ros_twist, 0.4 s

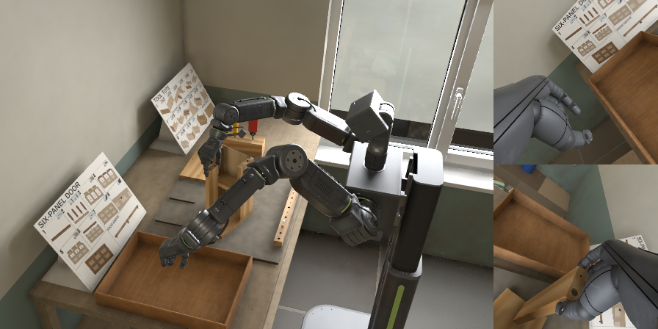R 589 33 1106, 0 0 -100, 34 94 0, 29, tips 13 11 104, 13 68 105, 5 37 53, -9 36 47, -19 35 43. L 540 479 1111, 0 0 -100, -100 1 0, 14, tips 13 -21 104, 13 -58 105, 5 -37 62, -8 -34 56, -18 -32 50. Base. Camera 106 1340 2134, 21 -78 -58, -96 -27 2

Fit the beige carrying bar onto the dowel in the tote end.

right_twist: {linear: {x: 0.001, y: 0.000, z: -0.009}, angular: {x: 0.00, y: 0.00, z: 0.00}}
right_gripper: {position: 0.014}
right_thumb: {thumb_x: 0.000, thumb_y: 0.000, thumb_z: 0.000}
right_index: {index_x: 0.000, index_y: 0.000, index_z: 0.000}
right_middle: {middle_x: 0.000, middle_y: 0.000, middle_z: 0.000}
right_ring: {ring_x: 0.000, ring_y: 0.000, ring_z: 0.000}
right_little: {little_x: 0.000, little_y: 0.000, little_z: 0.000}
left_twist: {linear: {x: 0.000, y: 0.000, z: 0.000}, angular: {x: 0.00, y: 0.00, z: 0.00}}
left_gripper: {position: 0.014}
left_thumb: {thumb_x: 0.000, thumb_y: 0.000, thumb_z: 0.000}
left_index: {index_x: 0.000, index_y: 0.000, index_z: 0.000}
left_middle: {middle_x: 0.000, middle_y: 0.000, middle_z: 0.000}
left_ring: {ring_x: 0.000, ring_y: 0.000, ring_z: 0.000}
left_little: {little_x: 0.000, little_y: 0.000, little_z: 0.000}
cmd_vel: {linear: {x: 0.000, y: 0.000}, angular: {z: 0.000}}
